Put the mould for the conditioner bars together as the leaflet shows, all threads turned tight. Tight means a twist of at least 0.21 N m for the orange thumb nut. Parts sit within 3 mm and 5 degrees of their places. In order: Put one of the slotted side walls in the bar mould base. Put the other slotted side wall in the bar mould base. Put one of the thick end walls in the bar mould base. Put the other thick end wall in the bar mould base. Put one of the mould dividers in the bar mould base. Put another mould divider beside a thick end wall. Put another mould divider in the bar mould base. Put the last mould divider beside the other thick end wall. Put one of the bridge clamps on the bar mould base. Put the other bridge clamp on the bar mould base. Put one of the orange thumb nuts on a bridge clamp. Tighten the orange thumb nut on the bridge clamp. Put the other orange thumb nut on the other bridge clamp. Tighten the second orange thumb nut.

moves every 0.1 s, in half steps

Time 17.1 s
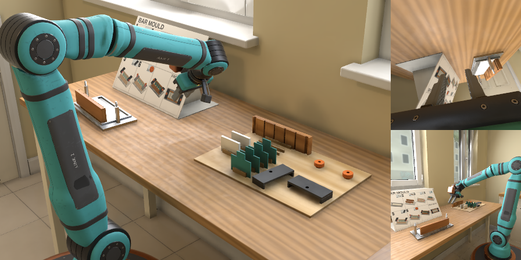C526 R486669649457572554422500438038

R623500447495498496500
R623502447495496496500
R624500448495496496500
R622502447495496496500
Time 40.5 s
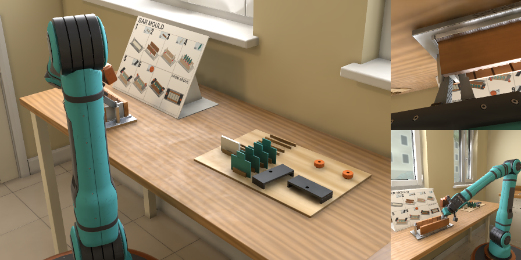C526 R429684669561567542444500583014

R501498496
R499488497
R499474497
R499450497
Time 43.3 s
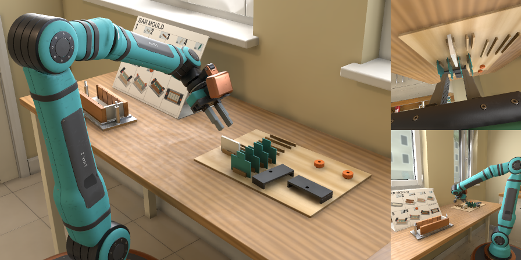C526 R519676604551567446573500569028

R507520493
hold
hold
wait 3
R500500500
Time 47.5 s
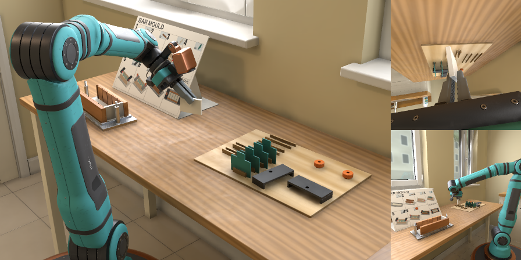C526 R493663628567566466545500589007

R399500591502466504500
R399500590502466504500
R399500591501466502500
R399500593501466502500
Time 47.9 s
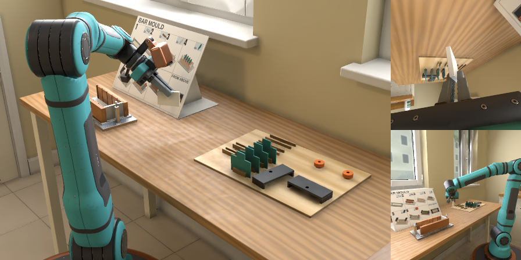C526 R475663644572567481526500597007

R398500593501466502500
R397500593500466502500
R395500593502464502500
R395500591503464504500
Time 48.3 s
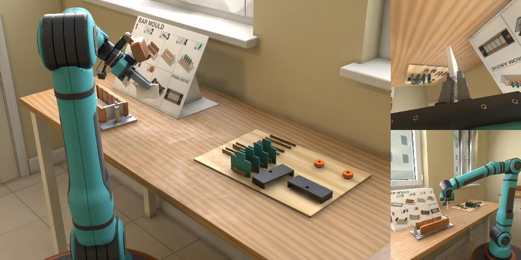C526 R457663660574567496505500600007

R397498591502464504500
R396498591500466502500
R396498591500466502500
R395500592500466502500
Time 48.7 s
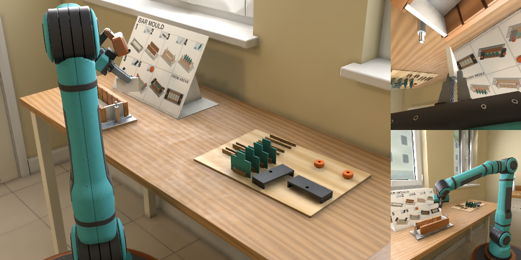C526 R439663676572568511485501599007

R396498592502466502500
R395500591502464502500
R395500591502464502500
R395502591499464502500
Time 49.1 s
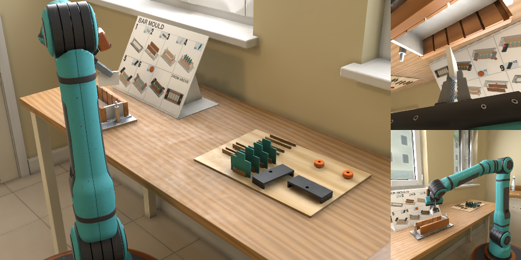C526 R421663692568569525465500594007

R395504591499466502500
R398510588501466503500
R410520575501470503500
R429530558502476501500
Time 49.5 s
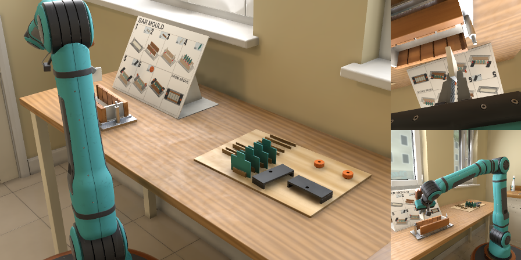C526 R404665707562569537448500585007

R458534536502486501500
R480532516
R495520504
hold
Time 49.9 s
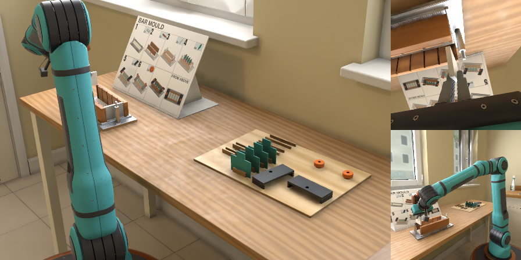C526 R401670710560569540444500583007

hold
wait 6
R498496496
hold
hold
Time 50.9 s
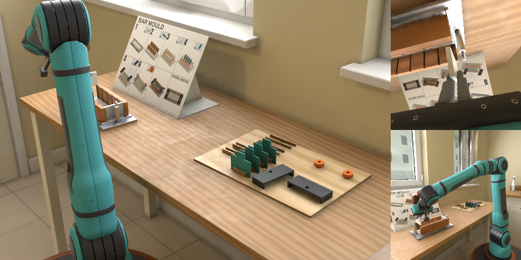C526 R401670710560569540444500583007

hold
R499500497
R498502496
R498504496498498499500
R499504497
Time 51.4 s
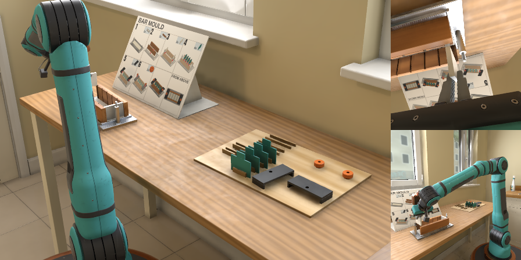C526 R400671710560569540444500583007

R501502498
R503502499501500498500
R499500497505500496500
R498502496507500493500
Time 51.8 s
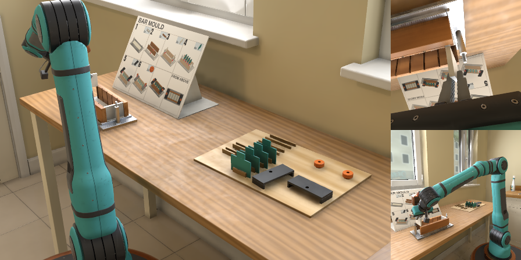C526 R401672710560568541444500583007

R496500495506500492500
hold
hold
hold
R499516497
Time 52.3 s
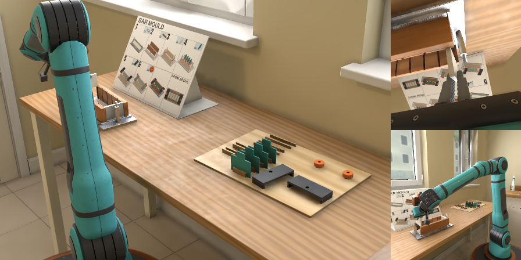C526 R400672710562566542444500583007

R499534497
R499552497
R499552497
R499544497
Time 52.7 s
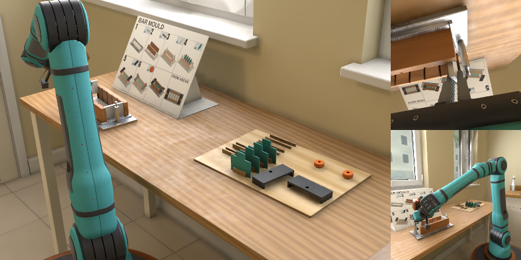C526 R401680710563566542444501583007

R498530499
hold
R499504497
hold
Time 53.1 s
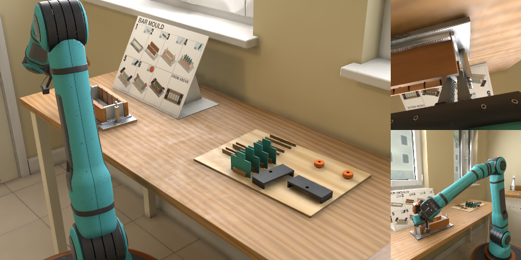C526 R400684710562566542444500583007

hold
R499498497500500500510
R499498497500500500506
hold
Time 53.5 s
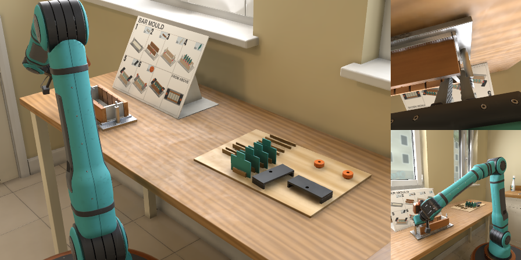C526 R401684710562566542444500583013

hold
R498488499
R499472497
R499450497
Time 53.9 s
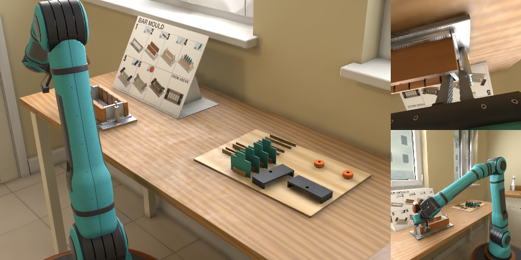C526 R401682710562566542444501583013

R499428497
R515420486502504501509
R542426463500512500500
R572444440500520500500
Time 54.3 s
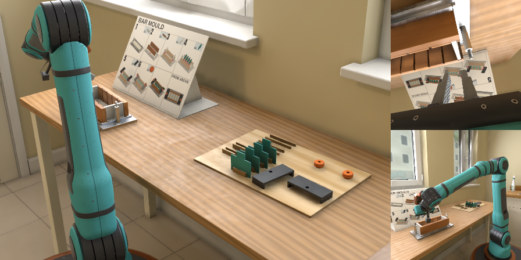C526 R405669707564566540447500585022

R594462425500526500500
R602482416500528500500
R607494413501530498500
R606498412501530498500
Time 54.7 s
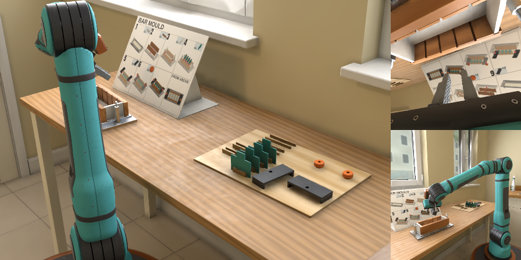C526 R423666693569566529462500592022

R606500413501530498500
R605500412498532499500
R606500411498532499500
R605500412500530500500
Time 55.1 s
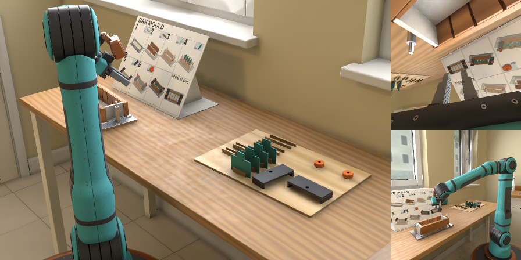C526 R441666678573566516479500598022

R605500412500530500500
R604500412500530498500
R604502412498530498500
R605500412500530498500
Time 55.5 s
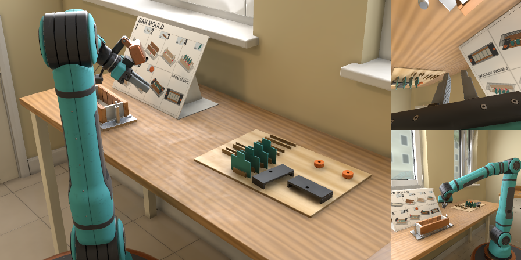C526 R460667663575566503496500600022

R605500412500530500500
R605500411500530500500
R603502411498530498500
R603500412500530498500
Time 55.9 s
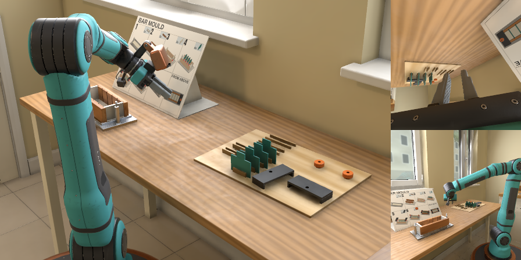C526 R478667648574566489514500599022

R602500413500530498500
R603500412500530498500
R602500413500530498500
R603500413499530498500
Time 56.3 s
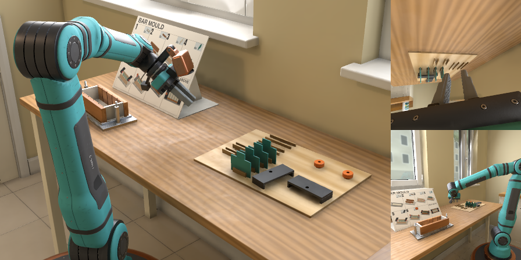C526 R496668633571566476532500595022

R603500413499530498500
R603500414499530498500
R601500415499530498500
R602502415499530498500
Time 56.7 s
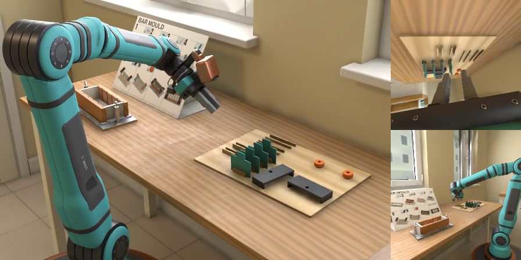C526 R514668618566566464548500588022

R602502415499530498500
R601504415499530498500
R601506413499530498500
R597516419499530498500
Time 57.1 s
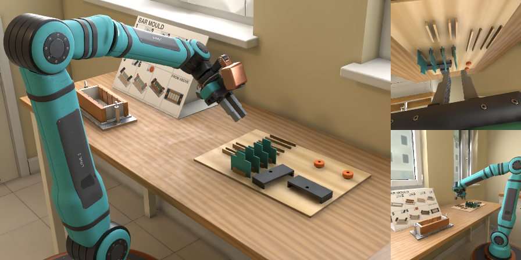C526 R532669603558566453563500577022

R592530423499528498500
R574538439499522498500
R548544458499514499500
R524534479
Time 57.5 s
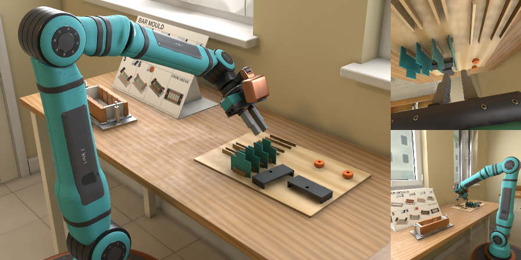C526 R544676594552566446572500569022

R508522491
hold
hold
hold
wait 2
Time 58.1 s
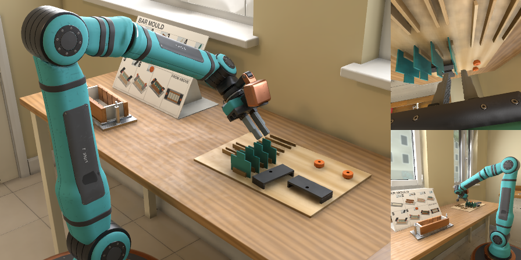C526 R545678593552566445573500569022

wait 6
R505514494
R511532486500502500500
R516544480
R516542480
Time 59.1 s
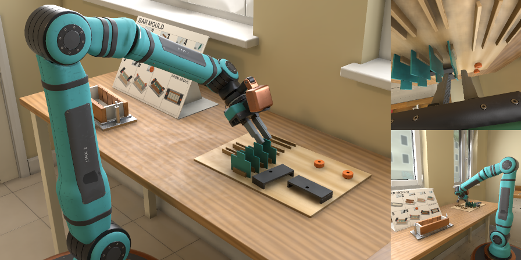C526 R546683591551566445573500568022

R511528485
hold
hold
R499498499500500500478
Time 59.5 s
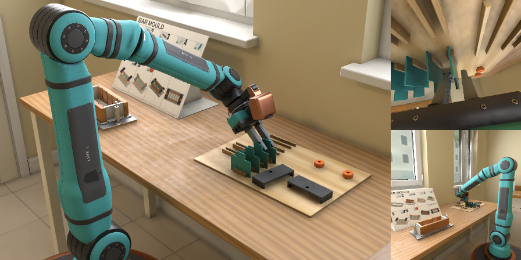C526 R548687590551566445573500568022

hold
hold
hold
hold
hold
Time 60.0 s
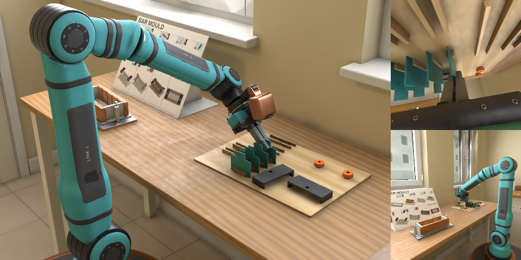C526 R548687590551566445573500568002

R499468499
R497438500
R486406509500496500500
R470398521500492500500
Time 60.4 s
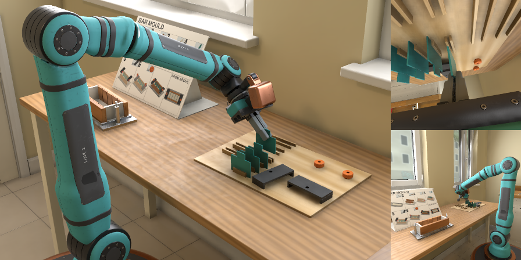C526 R547676591552566446572500569002

R445408541500482500500
R420426559500476500500
R402454574501470501500
R394474580501468501500
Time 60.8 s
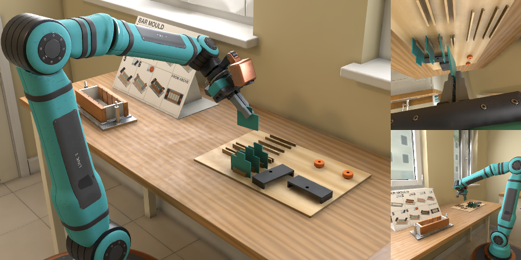C526 R533664601559566453562500579002

R391488582501466502500
R389494583501466502500
R388498585502466503500
R388500585502466503500
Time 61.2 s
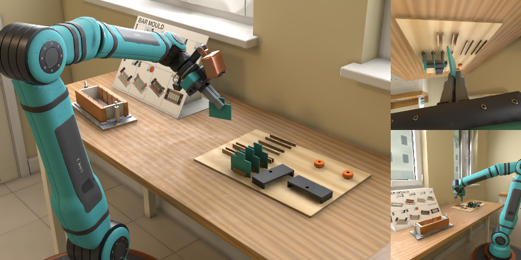C526 R514663616567566466544500590002

R388500587502466504500
R388500585502466504500
R386500587501466504500
R386500586501466502500
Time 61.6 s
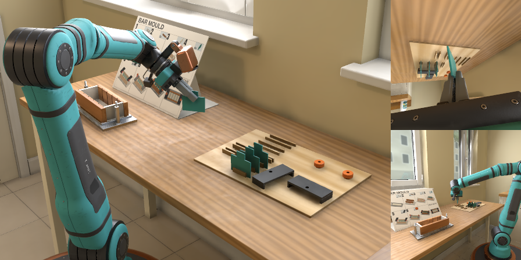C526 R495663631572567481525500597002

R386500587502466501500
R387500586502466501500
R386498586503466504500
R386498587501466504500
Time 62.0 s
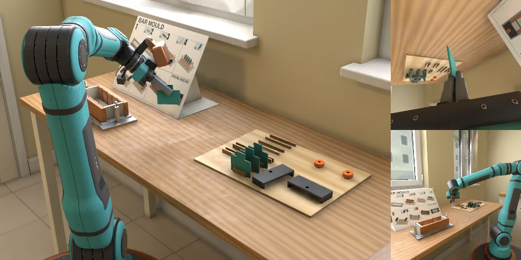C526 R475663646574567496505500600002

R385500587500466502500
R384500587500464502500
R384500585500464502500
R383500586500464504500
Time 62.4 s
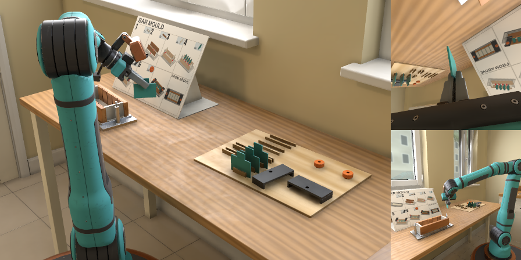C526 R455662661573568511484501599002

R384500586500466502500
R384498588502466502500
R383500587501466502500
R383500587501466502500
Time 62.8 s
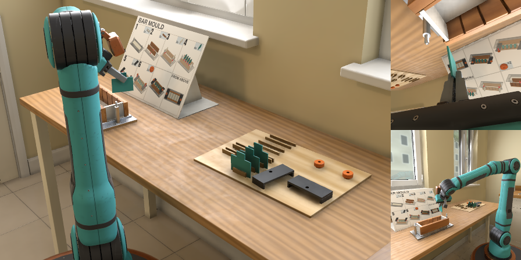C526 R435662676568569525465500594002

R382504584501466503500
R385510583501466503500
R400522573499470502500
R420532558499476502500
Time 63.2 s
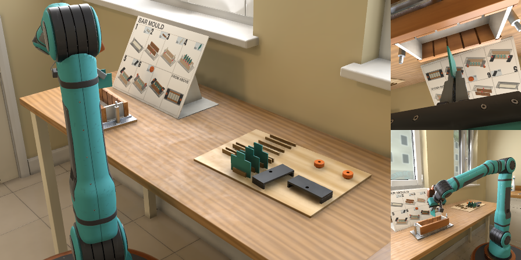C526 R416665690562569537448501585002

R452534535502484501500
R477530514502492501500
hold
R499508497
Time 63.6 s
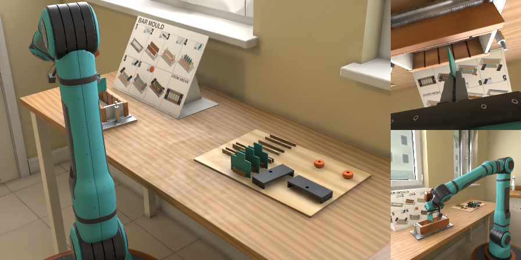C526 R412670693560569541444500583002

hold
hold
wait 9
R501500498
R501502498
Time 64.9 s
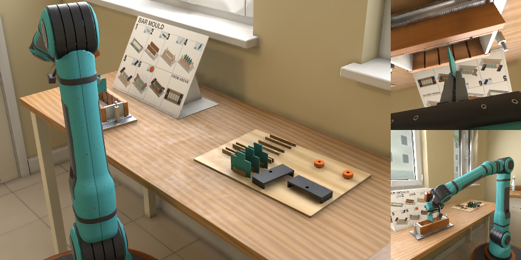C526 R412670693560569540444500583002

R501506498
R501506498
hold
R501502498501500498500
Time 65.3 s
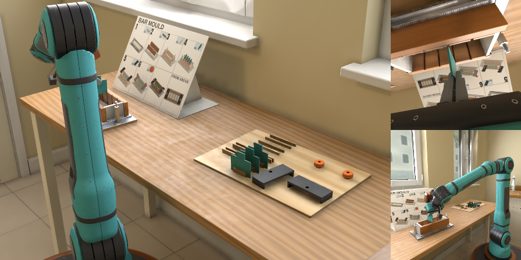C526 R412671694560569540444500583002

R498500499503500495500
R497502498506500492500
hold
R498500496505500496500
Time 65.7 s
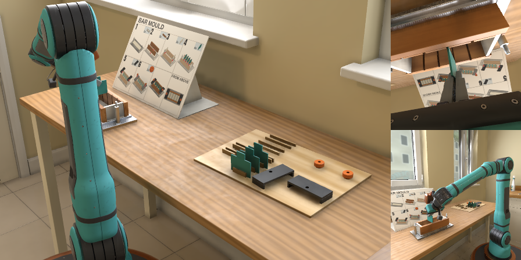C526 R412672694562566542444500583002

hold
hold
hold
R499516497
R499534497
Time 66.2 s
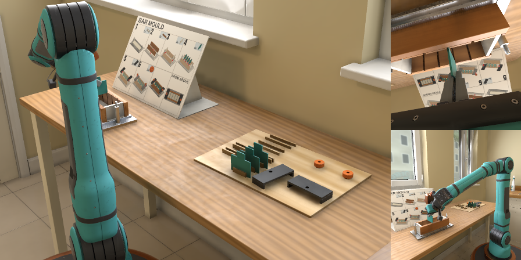C526 R412673693562565543444499583002

R499550497
R498552499
R498542496
R498532496
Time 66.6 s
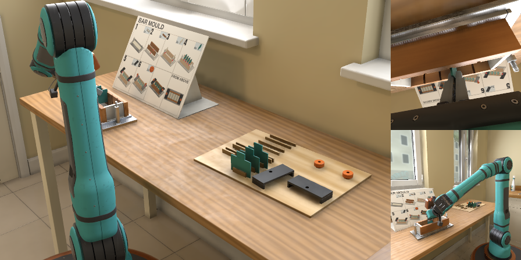C526 R412682693562565543444499583002

hold
hold
hold
R500500500500500500513
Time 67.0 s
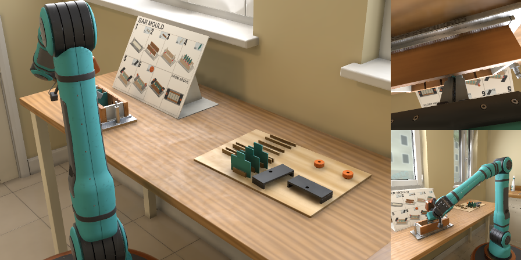C526 R412684693562566543444499583002

hold
hold
hold
R499488497
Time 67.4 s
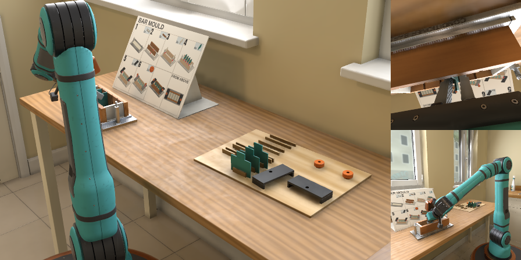C526 R412684694562566543444499583015

R499472497
R499450497
R499428497
R514422483500504500507
